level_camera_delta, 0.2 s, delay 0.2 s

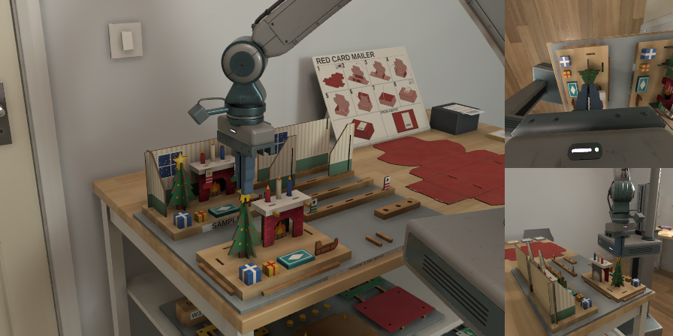R -10 380 896, 0 100 0, -57 0 82, 3. Camera 549, 0 36 93, 100 -1 0

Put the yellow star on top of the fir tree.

R500515500500500500497
